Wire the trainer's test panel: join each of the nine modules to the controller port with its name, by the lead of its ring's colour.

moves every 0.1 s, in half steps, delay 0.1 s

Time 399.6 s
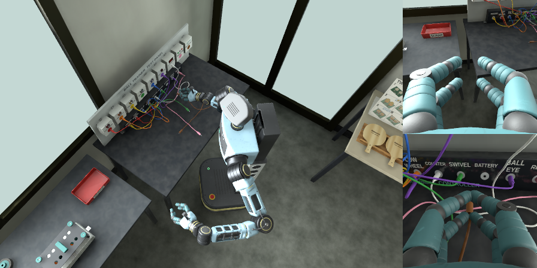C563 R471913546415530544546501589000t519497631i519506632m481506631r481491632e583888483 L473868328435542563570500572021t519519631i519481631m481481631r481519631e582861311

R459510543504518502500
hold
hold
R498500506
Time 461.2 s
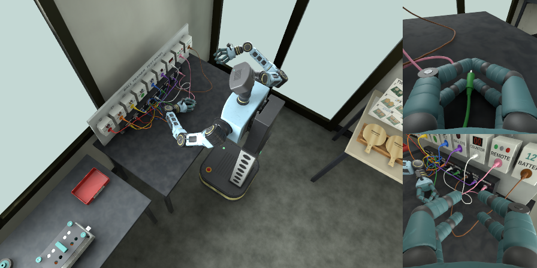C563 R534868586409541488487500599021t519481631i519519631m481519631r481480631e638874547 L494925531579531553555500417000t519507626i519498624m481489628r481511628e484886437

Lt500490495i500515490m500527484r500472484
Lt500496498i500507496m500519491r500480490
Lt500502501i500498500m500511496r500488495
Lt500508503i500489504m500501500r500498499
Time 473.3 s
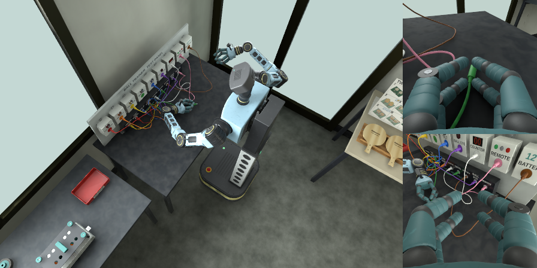C563 R534868586409541488487500599021t519481631i519519631m481519631r481480631e638874547 L490925529579531552555500417006t519512631i519489631m481489630r481512631e483885436

Lm500495501r500505500
hold
L504500500i500499500m500496501
L508500503
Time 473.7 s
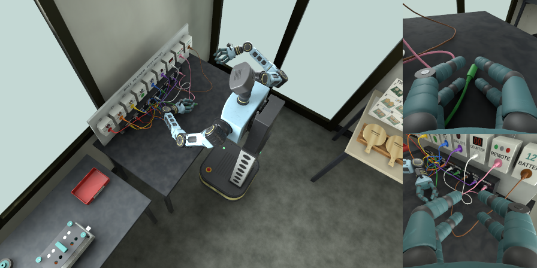C563 R534868586409541488487500599021t519481631i519519631m481519631r481480631e638874547 L490925529579531552555500417012t519514631i519486631m481486631r481517631e483885436

L510500503502500500500r500500501
L508502503r500499501
hold
Lr500498500
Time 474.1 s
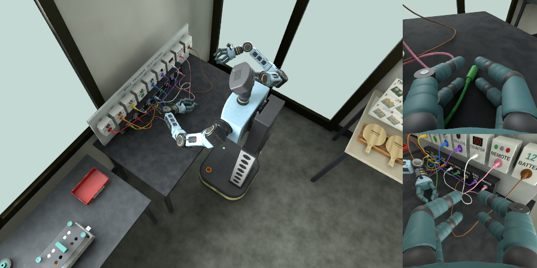C563 R534868586409541488487500599021t519481631i519519631m481519631r481480631e638874547 L491925529579531553555500417013t519514631i519486631m481484631r481517631e483886436

Lm500499500
Lr500498500
Lt500495500i500505500m500504500r500494500
Lm500505500
Lt500495500i500505500m500505500r500494500
Lt500495500i500505500m500506500r500493499
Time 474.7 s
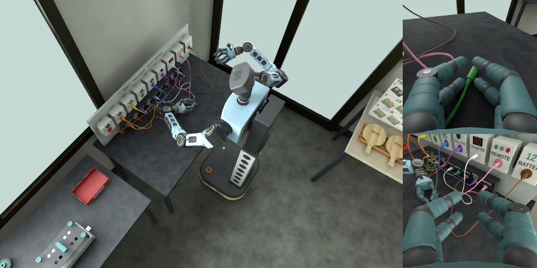C563 R534868586409541488487500599021t519481631i519519631m481519631r481480631e638874547 L491925529579531553555500417005t519510631i519489631m481486631r481514632e483886436

Lt500495500i500505500m500505500r500492499
Lt500496500i500505500m500506500r500492499
Lm500506500r500492499
Lt500497499i500504498m500504498r500494497
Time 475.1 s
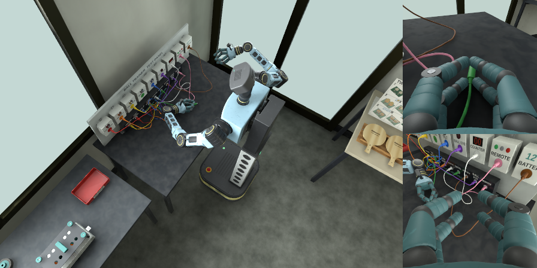C563 R534868586409541488487500599021t519481631i519519631m481519631r481480631e638874547 L491925529579530553555500417000t519506632i519493632m481491632r481512633e483886437

Lt500492497i500511495m500510495r500487494
Lt500490495i500514493m500513493r500484492
Lt500490495i500515493m500514493r500482492
Lt500490495i500516492m500514493r500482492
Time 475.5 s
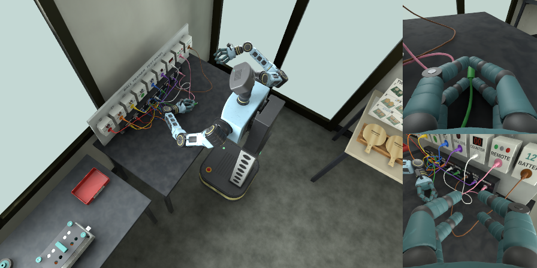C563 R534868586409541488487500599021t519481631i519519631m481519631r481480631e638874547 L492925530579530553555500417000t519505631i519493632m481493631r481511632e483886437

Lt500489495i500517491m500515492r500481491
Li500518491m500517492r500480491
Lt500488494i500519490m500518491r500478490
Lt500487493i500521489m500519490r500477489
Lt500486493i500522488m500520489r500476488
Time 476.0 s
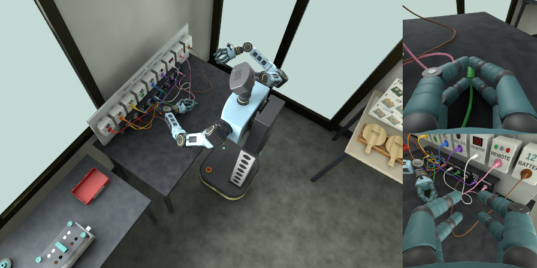C563 R534868586409541488487500599021t519481631i519519631m481519631r481480631e638874547 L492925529579530553555500417000t519504631i519494631m481493631r481510632e483886437

Lt500486492i500523487m500521488r500475487
Lt500485492i500524486m500522487r500474486
Lt500484491i500525485m500523486r500473485
L500500498i500526484m500524485r500472484
L498480498500498500500t500483490i500527483m500526484r500471483
L498454498500494502500t500482490i500528482r500470482
L492422493498484502500t500482489i500529481m500528482r500470481
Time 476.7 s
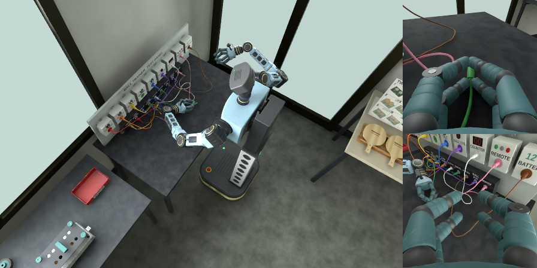C563 R534868586409541488487500599021t519481631i519519631m481519631r481480631e638874547 L491925529579531553555500417000t519504631i519494631m481493631r481509632e483886436

L489398489498472506500t500481488i500530480r500469480
L481392483495460508500t500480488i500531479m500530480r500468479
L477396478491454509500t500480488i500532478r500467478
L473404478489452509500t500479487i500533477m500531478r500466477
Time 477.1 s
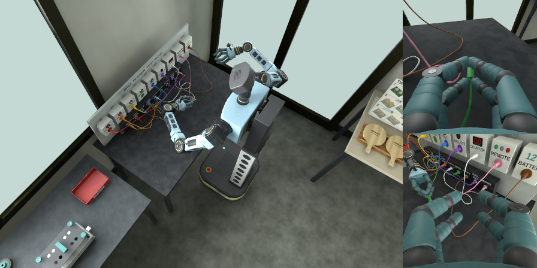C563 R534868586409541488487500599021t519481631i519519631m481519631r481480631e638874547 L489912529571534561565500424000t519503630i519494631m481493631r481509632e481886425

L471414478489452509500i500534476m500532478r500465476
L471422478489452509500e473466428
L469426478487450507500
L467430478487450507500
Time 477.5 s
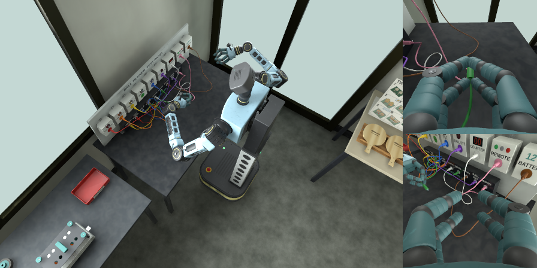C563 R533868586409541488487500599021t519481631i519519631m481519631r481480631e638874547 L485899526551542575582500443000t519503630i519494631m481493631r481509632e477883412

L467434480488450505500
L465438480488450503500
L463440479490448503500
L459444477492448501500
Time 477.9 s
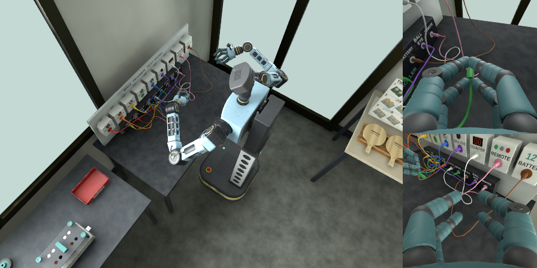C563 R533868586409541488487500599021t519481631i519519631m481519631r481480631e638874547 L479889523529550582594500467000t519503630i519494631m481493631r481509632e473877404

L456446475494448502500
L452452471498448500500
L448458468502446500500
L446466466506446500500
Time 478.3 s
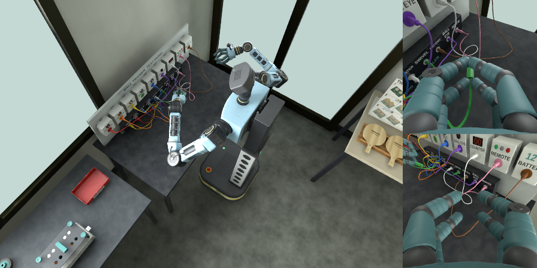C563 R533868586409541488487500599021t519481631i519519631m481519631r481480631e638874547 L472881520505554584600500494000t519503630i519494631m481493631r481509632e472875401

L444470464508446501500
L442478464512448501500
L440482462514448503500
L440490462516450505500
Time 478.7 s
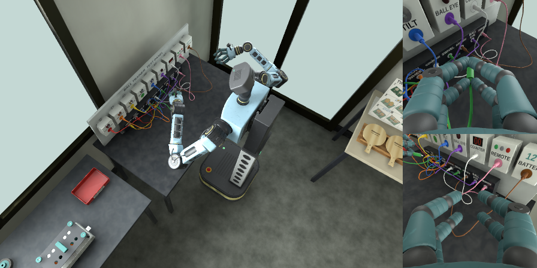C563 R533868586409541488487500599021t519481631i519519631m481519631r481480631e638874547 L462876515481551584598500522000t519503630i519494631m481493631r481509632e474875397

L441494460518450507500
L439498460519450509500
L437500460519450511500
L432504463517450513500
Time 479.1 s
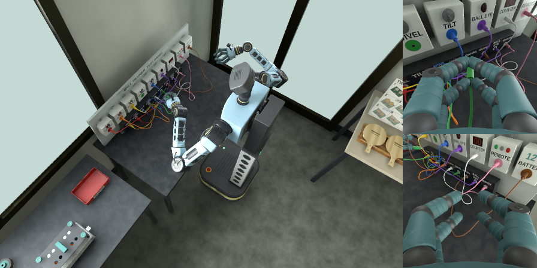C563 R533868586409541488487500599021t519481631i519519631m481519631r481480631e638874547 L452874509458543580589500546000t519503630i519494631m481493631r481509632e479879394

L426506467515450513500e539540515
L419512476513450513500e534540530
L413518488511452513500e529540548
L413524506509458511500e520538563
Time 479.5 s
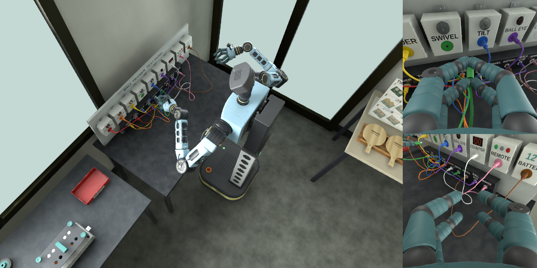C563 R533868586409541488487500599021t519481631i519519631m481519631r481480631e638873547 L441875504436532570574500568000t519503630i519494631m481493631r481509632e485885395

L422526521505464508500e513532573
L444522522
L469514516502486502500
hold
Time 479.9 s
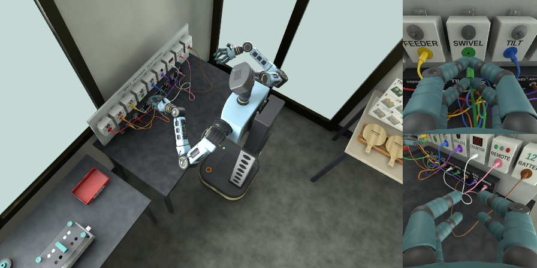C563 R533868586409541488487500599021t519481631i519519631m481519631r481480631e638873547 L428878506422526557559500581000t519503630i519494631m481493631r481509632e487890405

L498502502
hold
hold
Lt500487492i500524485
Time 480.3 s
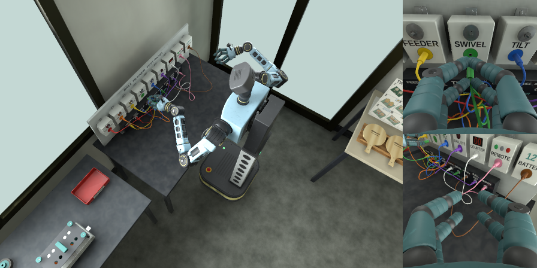C563 R534868586409541488487500599021t519481631i519519631m481519631r481480631e638873547 L426879507420526555556499583000t519503630i519494631m481493631r481509632e488891407

Lt500510500i500495499m500521488r500477488
Lt500511500
Lt500512500
Lt500512501i500493500
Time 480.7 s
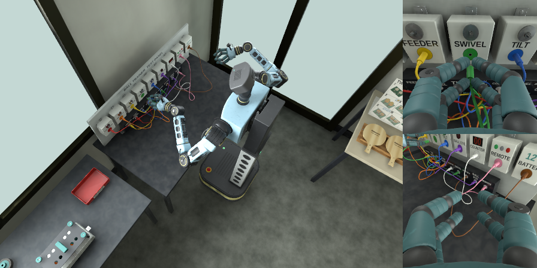C563 R533868586409541488487500599021t519481631i519519631m481519631r481480631e638873547 L426879507420526555556499583005t519512630i519491630m481493631r481509632e488891407

Lt500509501i500493500
Li500492501m500517492r500483492
hold
hold
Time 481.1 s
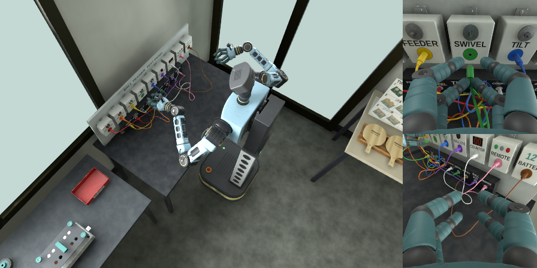C563 R533868586409541488487500599021t519481631i519519631m481519631r481480631e638873547 L426879507420526555556499583022t519522631i519484631m481493631r481510632e488891407

hold
L492498503500502502500
L481498509
L473498514502502504500
L471500516
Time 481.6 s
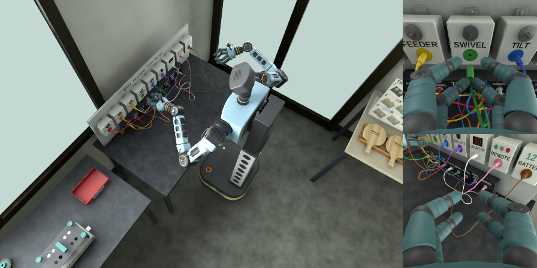C563 R534868586409541488487500599021t519481631i519519631m481519631r481480631e638873547 L425879508421526555557500582025t519523631i519481631m481493631r481510632e487890407

L475500514502502502500
L479500511
L485498509
L488500505
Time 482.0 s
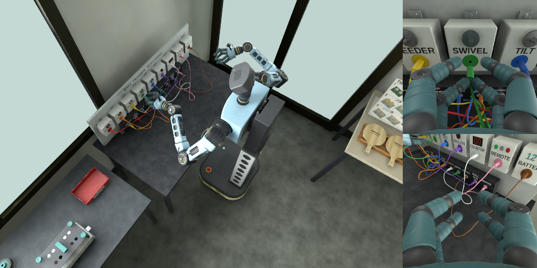C563 R533868586409541488487500599021t519481631i519519631m481519631r481480631e638873547 L421879510421524556558500582025t519523631i519481631m481493631r481510632e486890410

L490498505
L492498503
L492498503
L494500504
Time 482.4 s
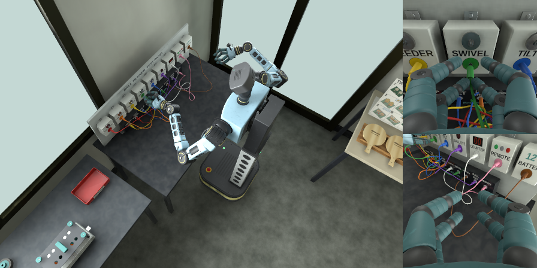C563 R533868586409541488487500599021t519481631i519519631m481519631r481480631e638873547 L419879511421524556558500582025t519523631i519481631m481493631r481510632e485890411

hold
hold
hold
L492500503
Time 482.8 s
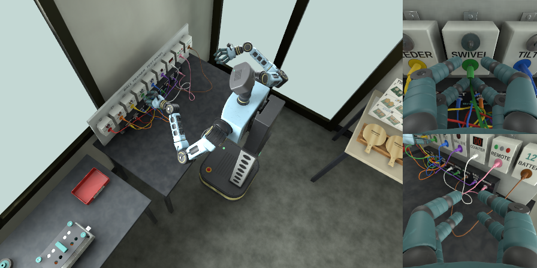C563 R534868586409541488487500599021t519481631i519519631m481519631r481480631e638873547 L419879512421524556558500582025t519523631i519481631m481493631r481510632e485890412

L488500505
L485500509
L483502511e489494509
L481502511
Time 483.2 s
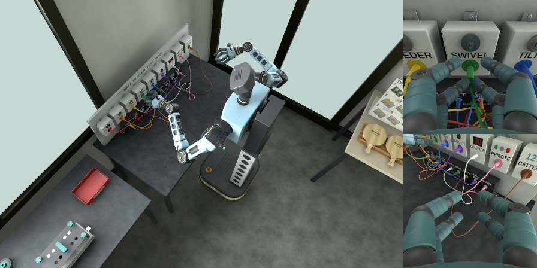C563 R534868586409540488487500599021t519481631i519519631m481519631r481480631e638873547 L418879512421525556558500582025t519523631i519481631m481493631r481510632e485889413

L477504512
L475506512
L473506512
hold
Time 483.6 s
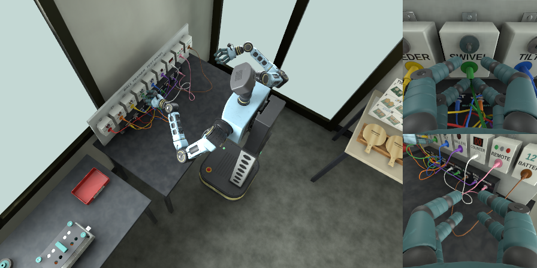C563 R534868586409540488487500599021t519481631i519519631m481519631r481480631e638873547 L417879513421525556558500582025t519523631i519481631m481494630r481510632e483889414

L481504507i500496500
L494500500502500502500m500510496
L505498492
L507498490
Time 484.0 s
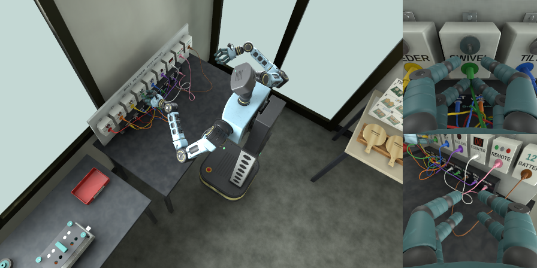C563 R534868586409540488487500599021t519481631i519519631m481519631r481480631e638873547 L417879514421525556558500581027t519523631i519479631m481493631r481510632e483888414

L507498492r500486494
Lm500512495
hold
hold
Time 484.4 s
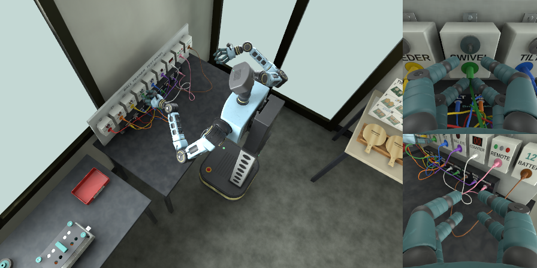C563 R533868586409541488487500599021t519481631i519519631m481519631r481480631e638873547 L417879513421524556558500581029t519523631i519478631m481492631r481510632e484889413

hold
Lt500501500i500499500m500495499r500504498
Lt500512500i500488500m500468498r500529498
Lm500464497r500533497
Lt500509500m500476499r500524499
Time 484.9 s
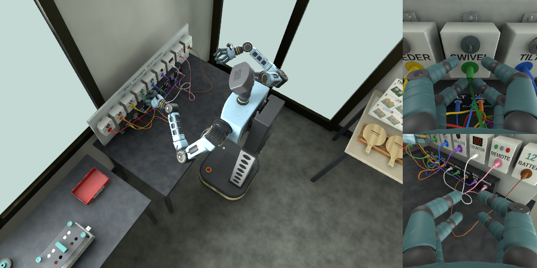C563 R533868586409541488487500599021t519481631i519519631m481519631r481480631e638874547 L417879513421524556558500581034t519525631i519475631m481485631r481516631e484889413

Lm500494500r500507500
Lm500503501r500498501
L504498494r500496501
L521490483
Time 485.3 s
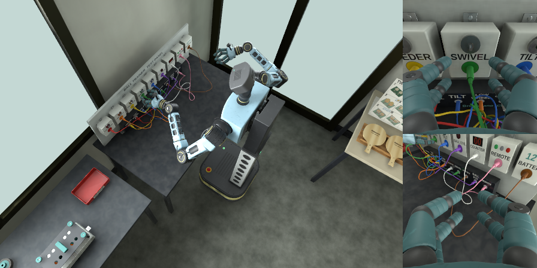C563 R533868586409541488487500599021t519481631i519519631m481519631r481480631e638874547 L417879513421524556558500581052t519534631i519466631m481464631r481537631e484889413

L542480469e506500468
L568470450496506496500
L584466438491512489500
L585468436483518479500
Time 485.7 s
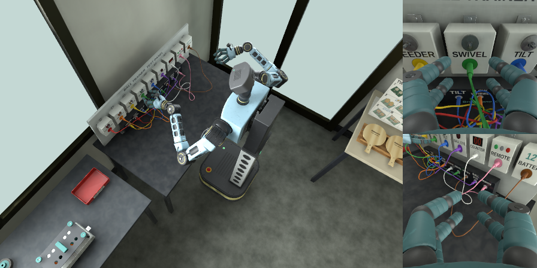C563 R533868586409541488487500599021t519481631i519519631m481519631r481480631e638874547 L422877509421524557558500581052t519534631i519466631m481465631r481534631e485889409

L576474439478522472500
L558482444472524468500e464450445
L542486445468526466500
L526490444466526466500
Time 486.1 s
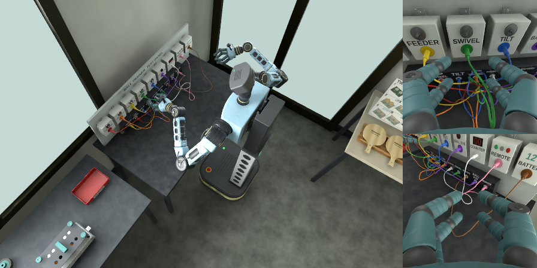C563 R534868586409541488487500599021t519481631i519519631m481519631r481480631e638874547 L434873500431539561566500575052t519534631i519466631m481466631r481534631e483885399

L516490441464526467500
L510490437464526469500
L507490432464528471500
L503492422468534474500
